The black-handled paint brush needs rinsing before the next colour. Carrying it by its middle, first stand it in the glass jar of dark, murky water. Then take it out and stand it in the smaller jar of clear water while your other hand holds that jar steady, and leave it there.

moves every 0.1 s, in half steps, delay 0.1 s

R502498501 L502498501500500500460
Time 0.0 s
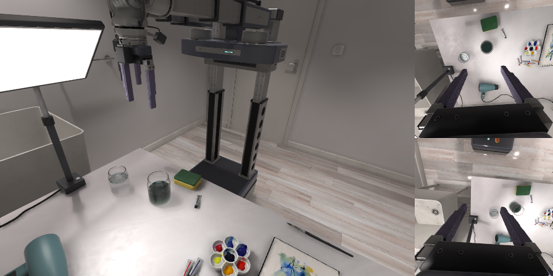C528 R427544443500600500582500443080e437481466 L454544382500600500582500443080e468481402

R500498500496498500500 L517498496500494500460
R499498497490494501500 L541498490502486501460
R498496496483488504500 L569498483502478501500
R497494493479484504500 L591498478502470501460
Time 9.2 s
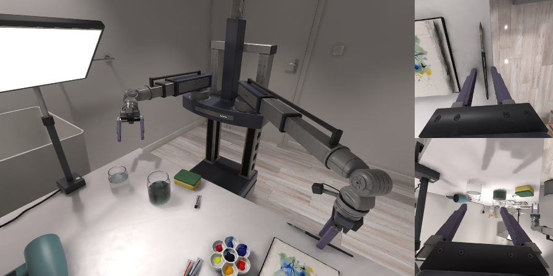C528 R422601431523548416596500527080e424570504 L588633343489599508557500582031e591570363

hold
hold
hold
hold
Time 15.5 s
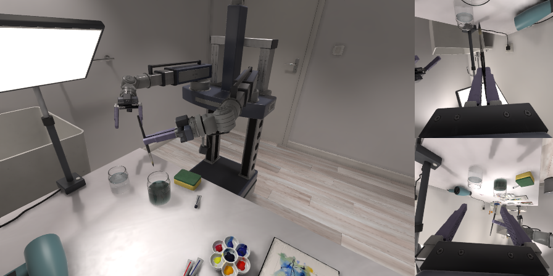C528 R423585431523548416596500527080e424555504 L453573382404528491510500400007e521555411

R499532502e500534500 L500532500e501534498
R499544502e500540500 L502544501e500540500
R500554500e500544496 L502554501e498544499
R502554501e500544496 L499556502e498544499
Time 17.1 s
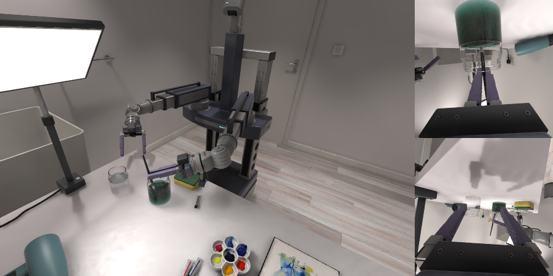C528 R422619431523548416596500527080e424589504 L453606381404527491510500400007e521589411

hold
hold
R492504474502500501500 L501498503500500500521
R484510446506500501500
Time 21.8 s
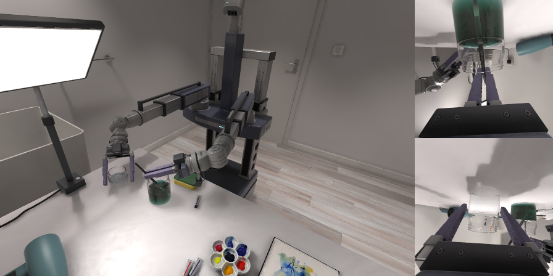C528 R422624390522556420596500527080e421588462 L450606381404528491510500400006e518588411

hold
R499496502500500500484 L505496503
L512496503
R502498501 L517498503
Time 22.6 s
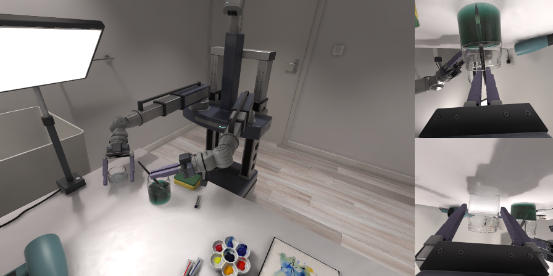C528 R422624390522556420596500527080e421588462 L455606382404528491510500400008e522588412

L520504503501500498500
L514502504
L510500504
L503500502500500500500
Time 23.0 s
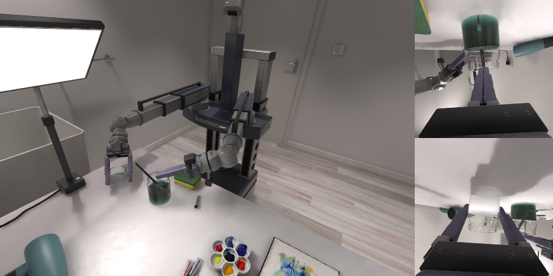C528 R422624390522556420596500527066e421588462 L459607382405529491510500400000e525588412

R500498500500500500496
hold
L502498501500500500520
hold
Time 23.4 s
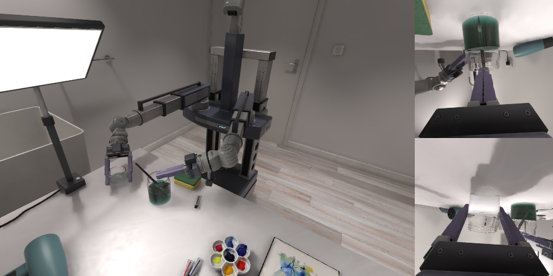C528 R422624390522556420596500527066e420588462 L460607382405530491510500400000e526588412

hold
hold
hold
hold
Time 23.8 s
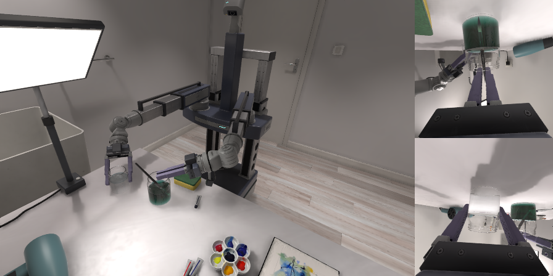C528 R422624390522556420596500527066e420588462 L460607382405530491510500400011e526588412

hold
hold
L497494501499500502500
L493488500500500504500
L486486501500500504500
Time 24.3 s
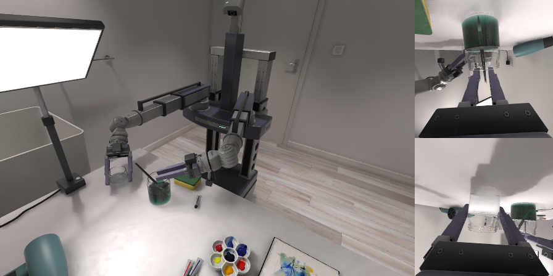C528 R422624390522556420596500527066e420588462 L459606382405528491510500400020e525588412

L475490499
L468496499499500502500
L466498498500500500500
L472500497
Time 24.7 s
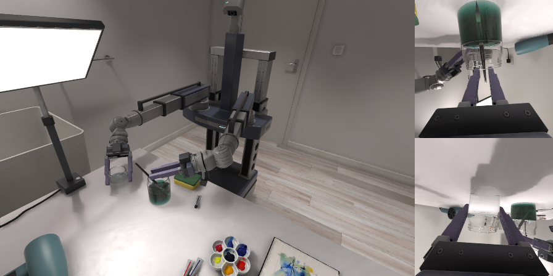C528 R422624390522556420596500527066e420588462 L454605382404527491510500400020e522588412

L479502499499500497500
L490504501
L497500501501500498500
hold
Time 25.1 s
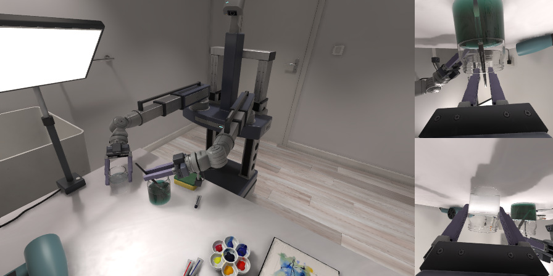C528 R422624390522556420596500527066e421588462 L450606382405528491510500400020e518588411

hold
L502498501500500500480
hold
hold
hold
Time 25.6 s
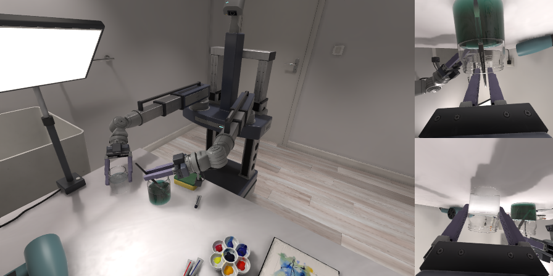C528 R422624390522556420596500527066e420588462 L450606382405528491510500400008e518588411

hold
hold
hold
hold
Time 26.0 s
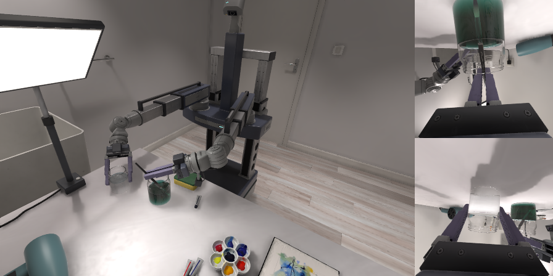C528 R422624390522556420596500527066e421588462 L450606382405528491510500400006e518588411

L502480501498500508500
L502462501497500517500
L498448499497500524500
L492436498498500529500
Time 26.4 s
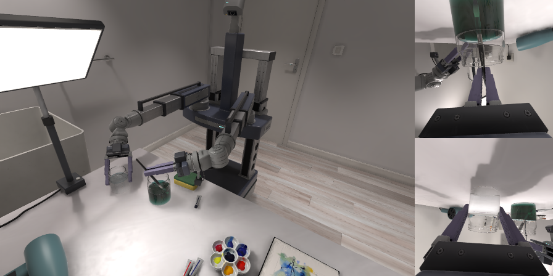C528 R422624390522556420596500527066e420588462 L450600381402518491510500400006e519588411

L497422498498500534500
L509416501496500537500
L524412503495500539500
L531414507495498539500
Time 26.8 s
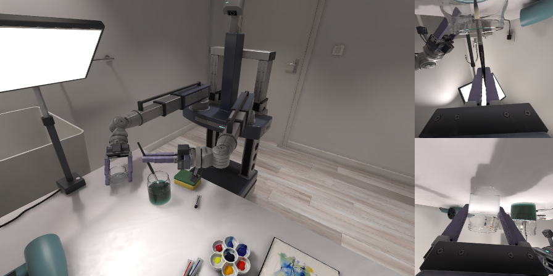C528 R422624390522556420596500527066e420588462 L452584381401492490510500400006e521588411

L518422525495494535500
L494436544497490528500
L457458556498482518500
L426482556500478507500
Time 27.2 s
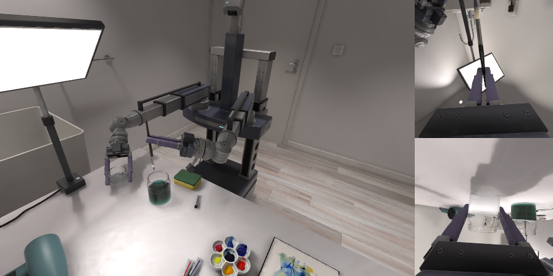C528 R422624390522556420596500527066e420588462 L450571389406472483518500402006e518588423

L406494543499474502500
R499498502 L401500524499474497500
L396512505501476494500
L401522489505480489500
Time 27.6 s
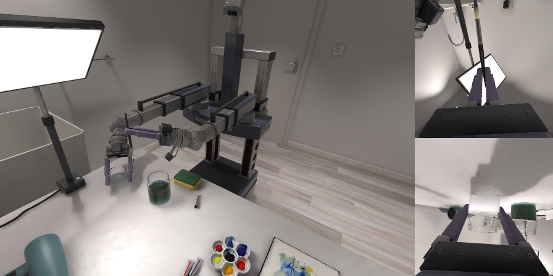C528 R422624390522556420596500527066e420588462 L429572394410473466536500407006e498588437

L420526481505484489500
R502498501 L445522483505490489500
L473514490
hold
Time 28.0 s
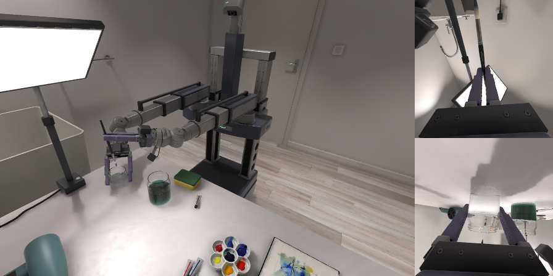C528 R422624390522556420596500527066e421588462 L416576391411480458543500410006e486588437

hold
L502498501500500500500
L500500500501500498500
R501498503 L495516497504500493500
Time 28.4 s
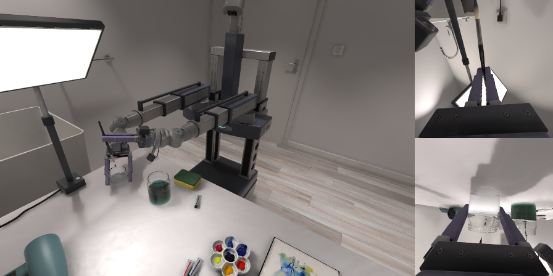C528 R422624390522556420596500527066e421588462 L416577391411481458543500410006e486588437

L488536493508500484500
L482556491513500475500
L477570491514500469500
L481576493515500467500
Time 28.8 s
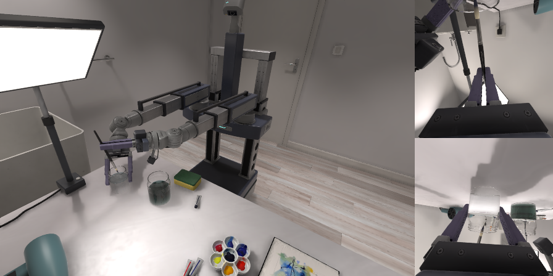C528 R422624390522556420596500527066e421588462 L412588389410499457543500410006e484588436

L487576494515500467500
L495566497513500471500
R500498500 L498552499511500478500
L501536503508500484500
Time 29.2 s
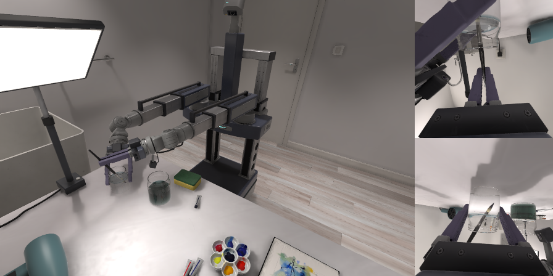C528 R422624390522556420596500527066e421588462 L410600388411519458543500410006e481588434

L502526501505498489522
L502514501504500493500
hold
L502498501500500500500
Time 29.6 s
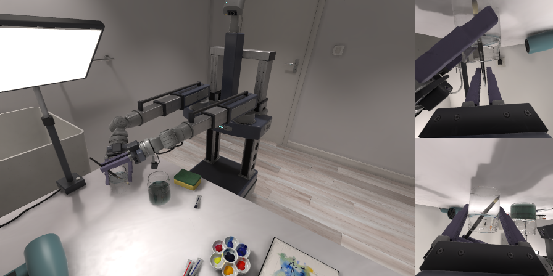C528 R422624390522556420596500527066e421588462 L410605388413527459543500410017e480588434

hold
hold
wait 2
L514494508499500502500
L530488516498500503500
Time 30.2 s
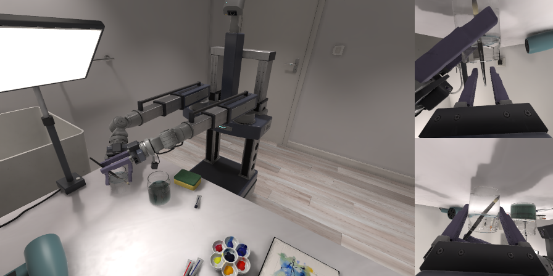C528 R422624390522556420596500527066e421588462 L411605388413527458543500410028e481588435

L556482527496500507500
L576474537496500510500
L587472542495500511500
R500498500500500500514 L584472542494500510500
